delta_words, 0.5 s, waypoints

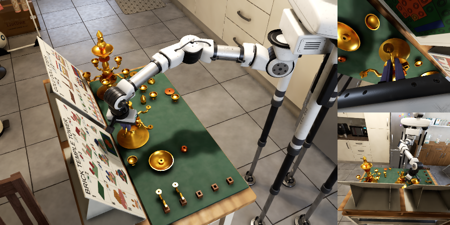R -185 919 834, 5 96 26, -98 0 19, 9. Base. Camera 1058, -1 71 71, 100 1 0

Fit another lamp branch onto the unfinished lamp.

R right 0 tipaway 0 open 13 B500500500
